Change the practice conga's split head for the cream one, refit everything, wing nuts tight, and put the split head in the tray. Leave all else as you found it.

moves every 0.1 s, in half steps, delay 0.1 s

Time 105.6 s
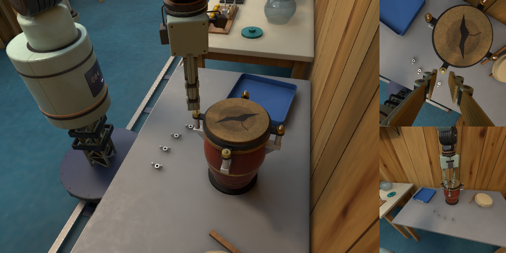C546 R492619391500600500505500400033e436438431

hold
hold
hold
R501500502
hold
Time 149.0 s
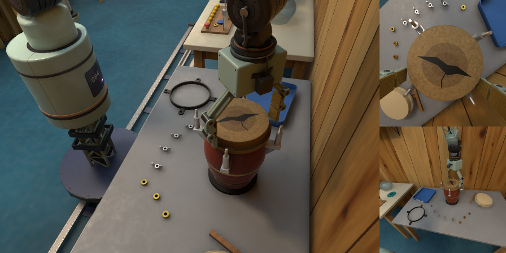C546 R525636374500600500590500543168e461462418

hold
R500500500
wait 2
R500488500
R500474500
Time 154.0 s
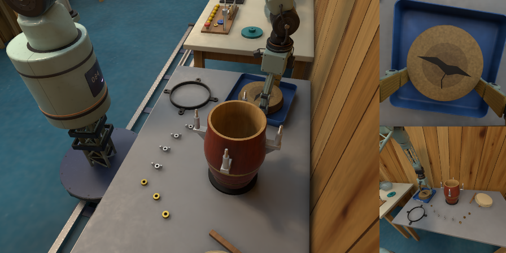C546 R567691468500600500545500589163e510503473

hold
hold
R499502498500500500512
hold
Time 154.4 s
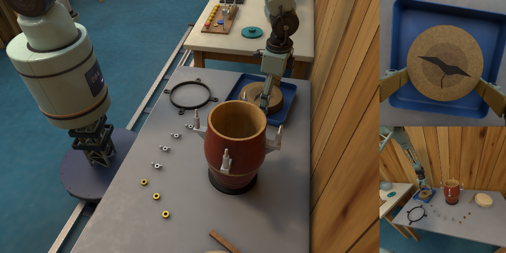C546 R567691468500600500545500589163e510503473

R500502500
hold
hold
hold
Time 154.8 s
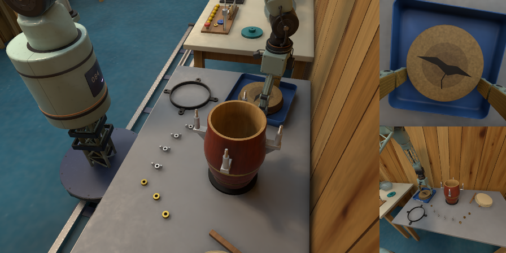C546 R567692468500600500545500589176e510504473

R500464500
R499424498500502500500
R495386489500506500500
R491376475500508500500
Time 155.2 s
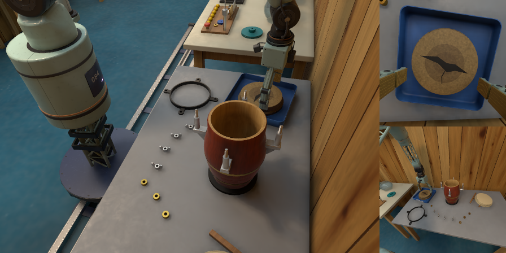C546 R567678467501600500547500588176e505493473

R483370459501510502500
R478368450501510502500
R476374444500512504500
R475376442500512504500
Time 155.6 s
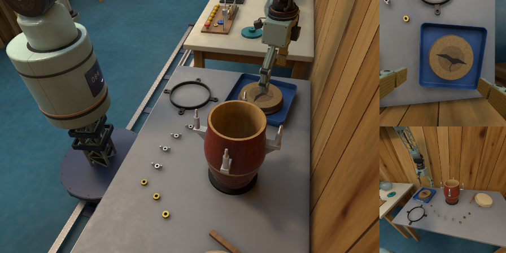C546 R562649456502600500554499584176e491473467

R473380434499510503500
R468390423499510503500
R462408406499510503500
R455432391500510504500
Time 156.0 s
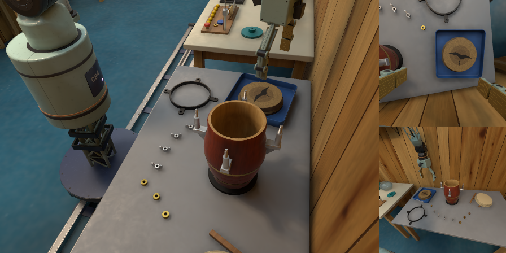C546 R557629442502600500559499581176e476459460

R449458378500510504500
R448480372498512504500
R446494371498512504500
R446500371497510502500
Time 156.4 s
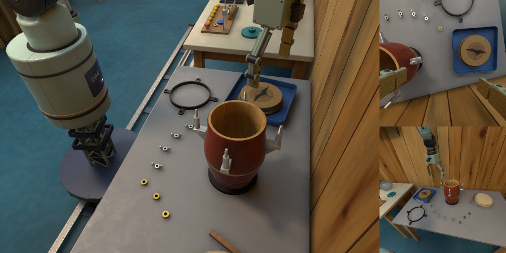C546 R545623414501600501566499575176e468455445

R445500369497510502500
R445500369497510502500
R445500369497512502500
R445502369497512502500
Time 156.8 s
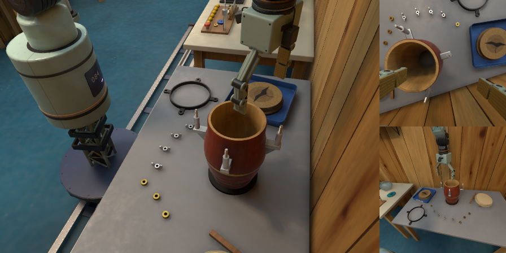C546 R535623390501600501571499571176e461456430

R445502372497510502500
R446502371497510502500
R446500371497510502500
R445502369496512500500
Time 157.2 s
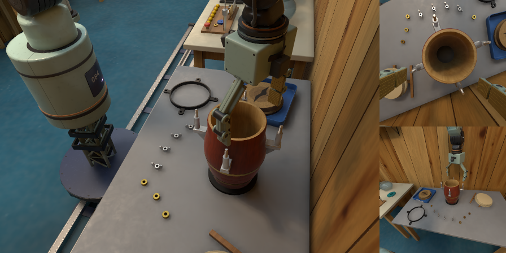C546 R524623363500600501576499565176e455459415

R445502369496510500500
R446502371496510500500
R446502371497510502500
R445508372497512502500
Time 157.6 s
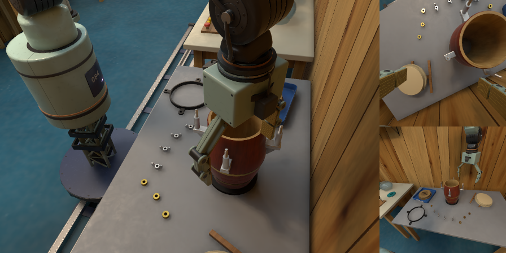C546 R512623333500600502581499559176e448464400

R448526372496512500500
R451548382496510500500
R459578398496510500500
R464602416496510500500
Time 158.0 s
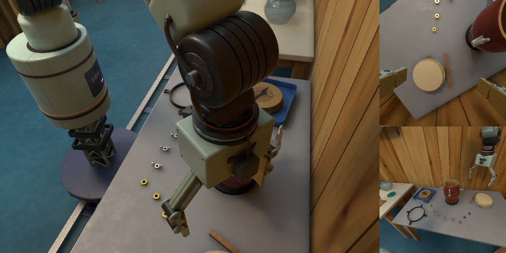C546 R503632312500600502585499553176e445475384

R473620439496510500500
R483626454496510500500
R489618467494510502500
R490604473493508500500
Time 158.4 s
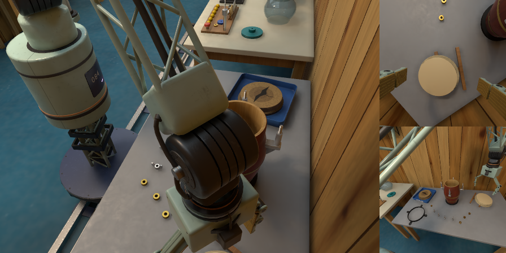C546 R499656302499600502588500547176e447493371

R493580481494506499500
R494562487496506498500
R497534492
hold
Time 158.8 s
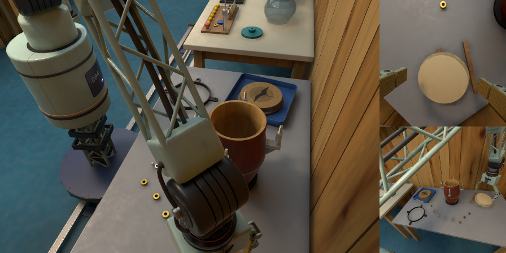C546 R497670298500600501590500543176e449502366

R502498499
hold
hold
hold
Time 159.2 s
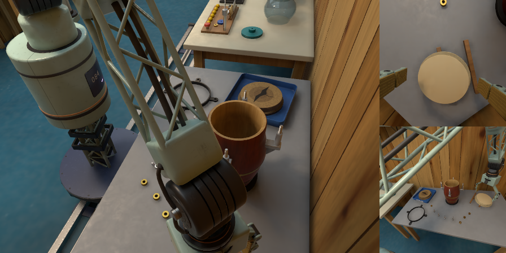C546 R498669298500600500590500543176e449501366

R514518477506500494500
R528536451512500490500
R535554433518500487500
R535556435518500484500
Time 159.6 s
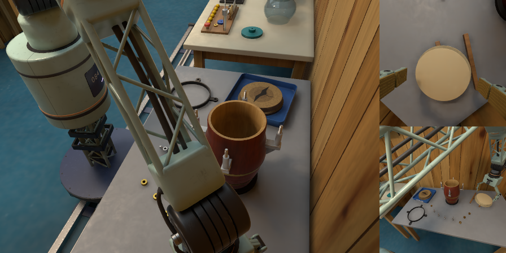C546 R503676289506599509590491543176e448514359

R524560456512500485500
R510562479505500490500
R504550495
R502534499
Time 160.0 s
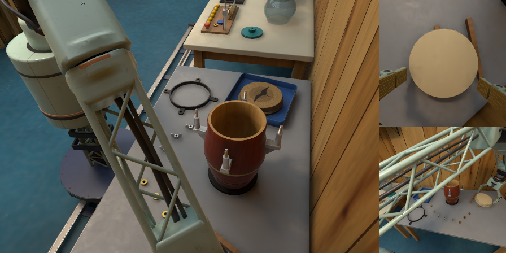C546 R505687285511598514589484542176e447531352

R502518499
R500506500
hold
R500500500500500500474
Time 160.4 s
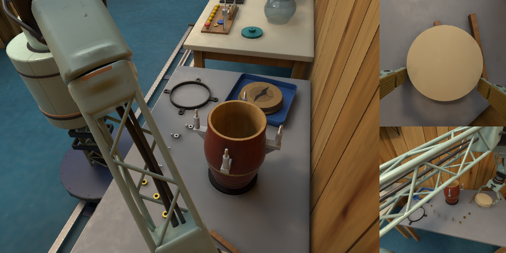C546 R505689285511598513589484542176e447531351

R500500500
hold
hold
hold
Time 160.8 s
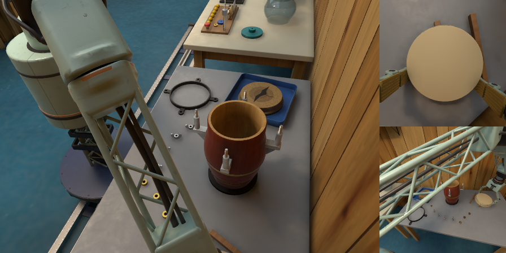C546 R505689285511598513589484542163e447531351

hold
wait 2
R500464500
R500424504498500501500
R500382519497500502500
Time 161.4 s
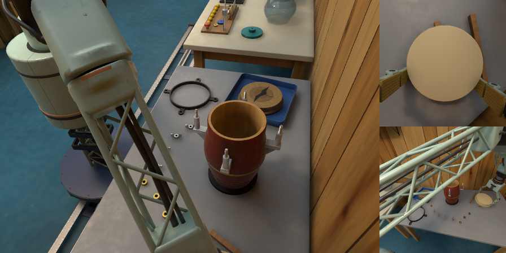C546 R505685285512598513589484542163e446525353

R501372535496500505500
R501368547
R500366552500498507500
R499370555500498507500
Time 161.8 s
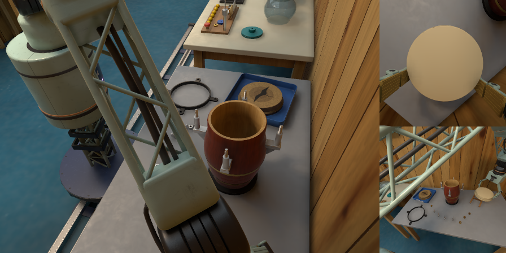C546 R505656293510599508589487543163e445500364

R500370557500500507500
R500374564500500507500
R500384575500500507500
R501400594500498507500
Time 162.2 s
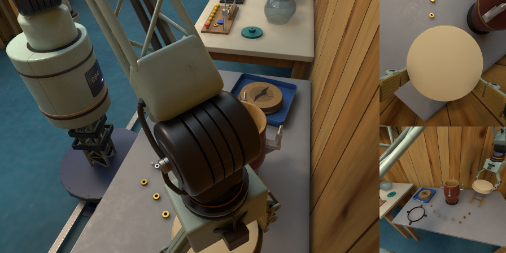C546 R505633304508600505590491543163e442477380

R501420613500498507500
R501450629500500507500
R501474637500500507500
R501490639500500507500
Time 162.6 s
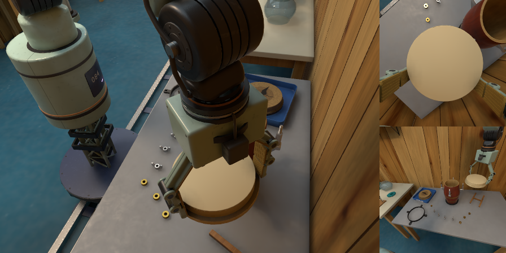C546 R505618332504600501590496543163e441459399

R501496637502500506500
R500498623502498506500
R501502606503498505500
R501506580503500505500
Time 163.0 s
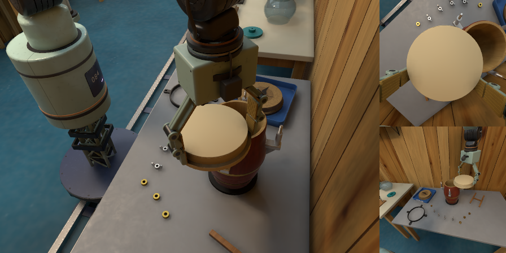C546 R505618355502600499590499544163e442450414

R500510557
R500508531
R499504510
hold
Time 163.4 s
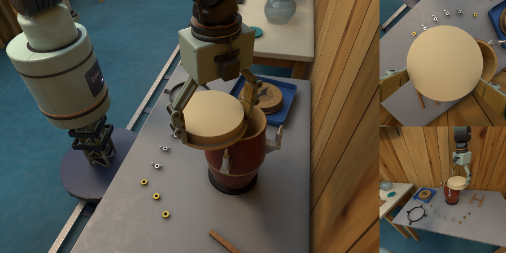C546 R505619365500600499590500543163e443449418

hold
R526500512
R554502525
R575504536498498501500
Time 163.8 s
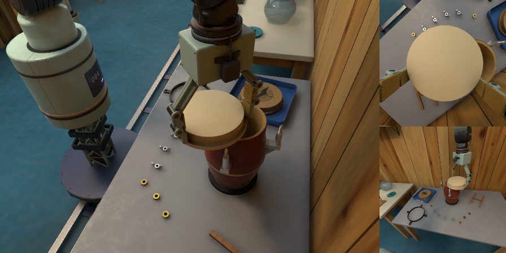C546 R510620367500600500590500543163e446450418

R576506537
R565514532
R547524522
R525530510
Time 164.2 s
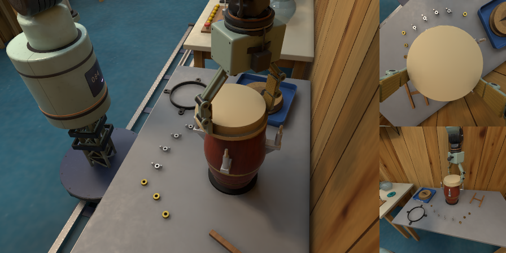C546 R523622373498600499590502544163e455455422

R508534505
R500534500
R498534501
R500534500
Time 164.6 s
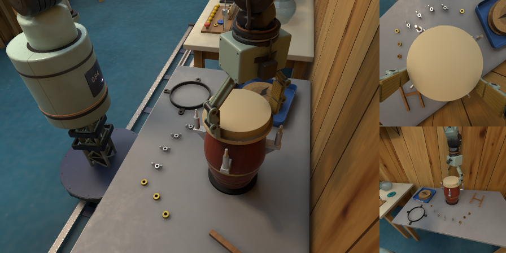C546 R525629374500600500590500544163e458458420

R500534500
R500528500
R500520500
R500510500
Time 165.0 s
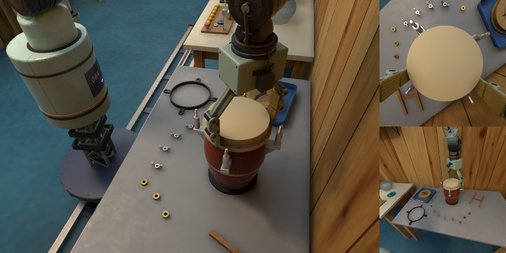C546 R525635374500600500590500544163e461462418

hold
hold
R500504500498500501513
hold
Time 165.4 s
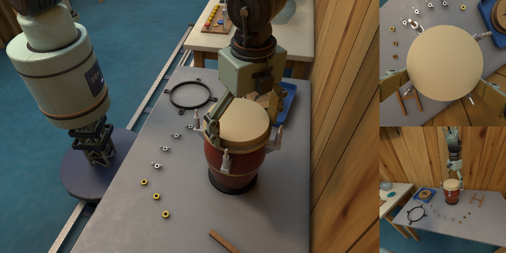C546 R525636374500600500590500544163e461462418

hold
hold
R500498500500500500500
hold
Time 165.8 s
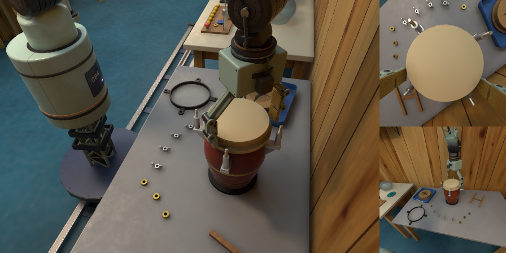C546 R525636374500600499590500544176e461462418

hold
hold
R500482500
R498460501
R498436501
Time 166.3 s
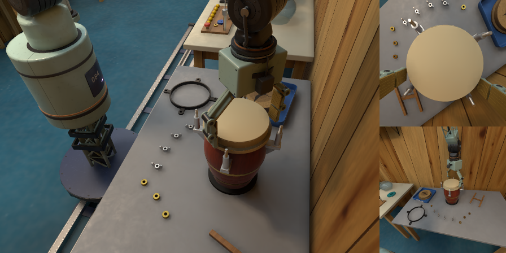C546 R525634374500600499590500544176e460460419

R499432506
R489446535
R477466572
R465486605
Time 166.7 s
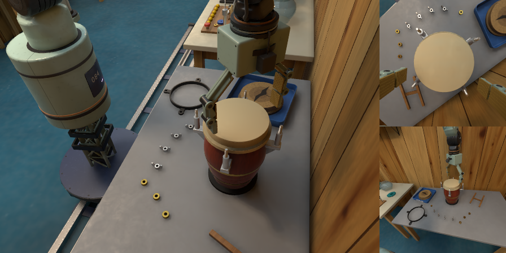C546 R523622379501600499590500544176e453451426

R458498621
R456504632
R454506633
R454506633
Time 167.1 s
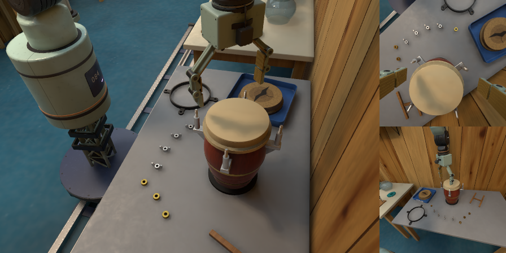C546 R515621404501600498590500544176e449443441

R454506633
R456508632
R455512630
R455528628
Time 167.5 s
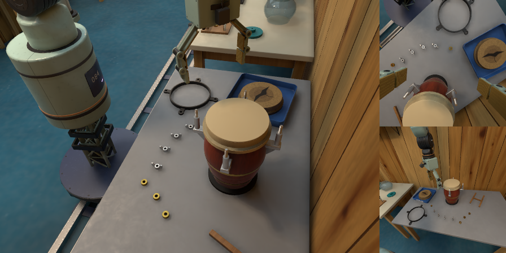C546 R504623434501600497590500544176e447437456

R458544624
R461566615
R465584605
R468600591
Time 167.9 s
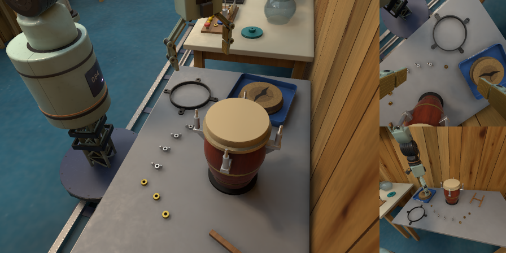C546 R497633455501600497590500544176e455440468

R471610582
R474612575
R476608570
R482592554
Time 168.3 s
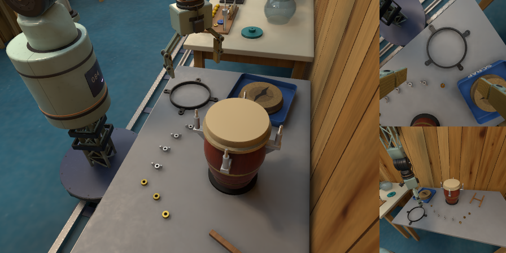C546 R491657474500600499590500544176e475456476

R485576533
R487566520
R496560512
R500552504
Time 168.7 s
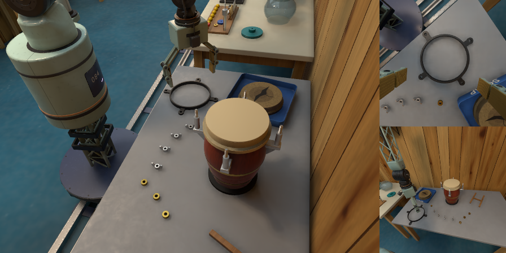C546 R488670479500600499590501544176e488469480

R501532502
R500512500
hold
hold
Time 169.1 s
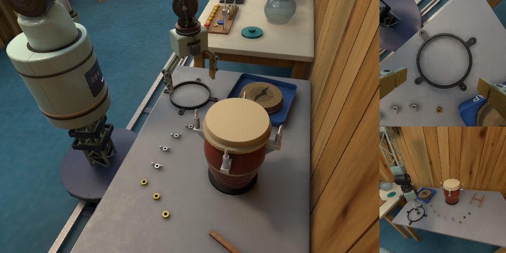C546 R488676480500600499590500544176e492473480

hold
R500500500
R503514493
R508536483
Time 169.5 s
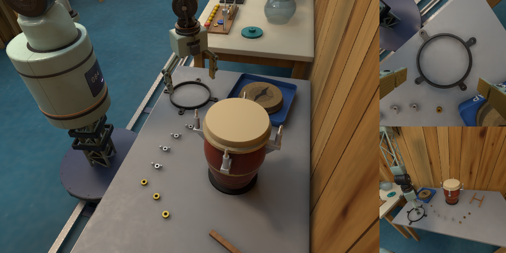C546 R488676480500600499590500544176e492474479

R512556478
R510564479500502500500
R508560486
R503554493
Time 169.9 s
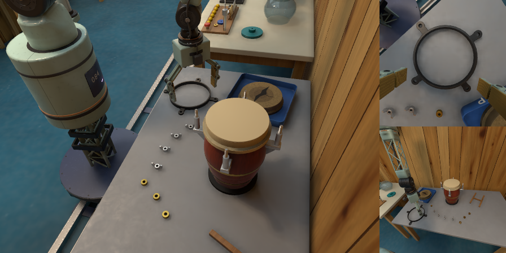C546 R490687475499600500590501543176e501487475

R500540500
R500530500
R500518500
hold
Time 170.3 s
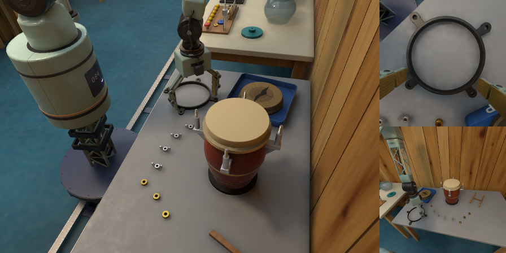C546 R490695475500600500590500543176e505494474

hold
hold
R500500500500500500474
hold
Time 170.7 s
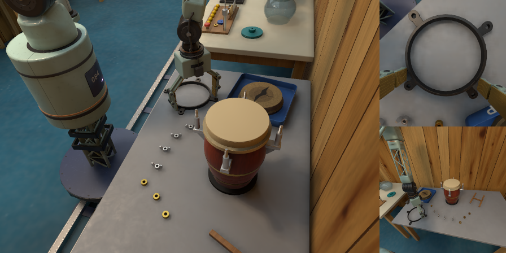C546 R490696475500600499590500543176e505494474

hold
hold
hold
hold
hold
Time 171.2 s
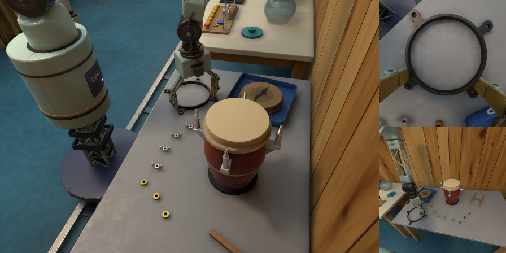C546 R491696475500600499590500543166e505494474

hold
R500466500
R501426497
R502392492
R505382482
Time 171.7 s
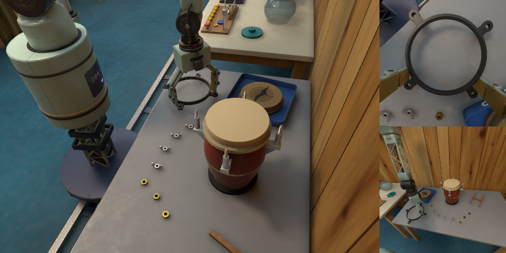C546 R491683474501600499590500543166e497481475

R508388479
R508398479
R509412477
R508402476
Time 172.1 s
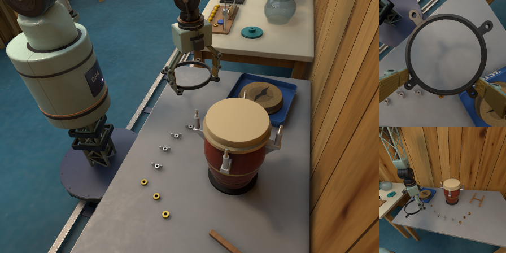C546 R492660470500600500590500543166e479460471

R511386469
R513372464
R515372457
R522382441
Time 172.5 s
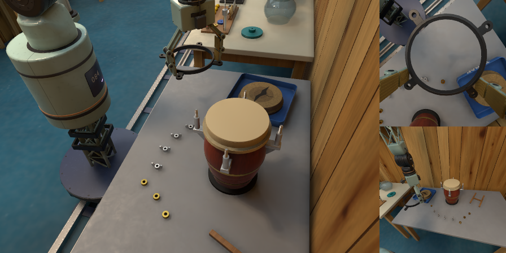C546 R495637463500600500590500544166e456441469

R528396421
R535420398500500500500
R539442383
R546464374
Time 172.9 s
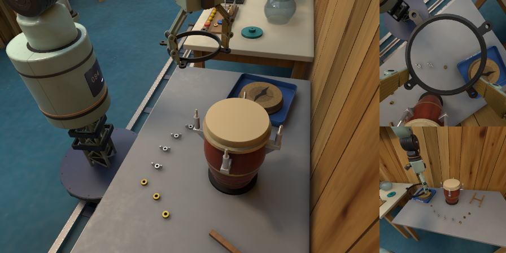C546 R502618440500600501590500544166e443434461

R545474370
R547482368
R546482367
R544482368
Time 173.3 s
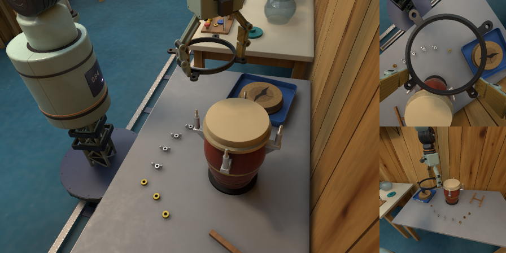C546 R510615417499600501590500544166e444438447

R544482368
R545482370
R545482370
R542484379
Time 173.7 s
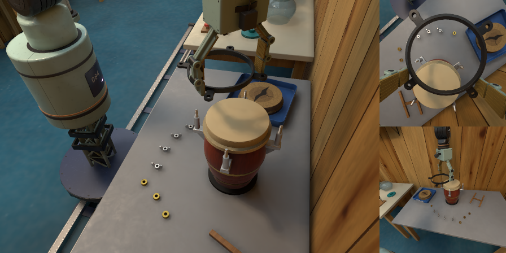C546 R520610387499600501590500544166e447444434

R537486394
R529490415
R524492433
R518496458
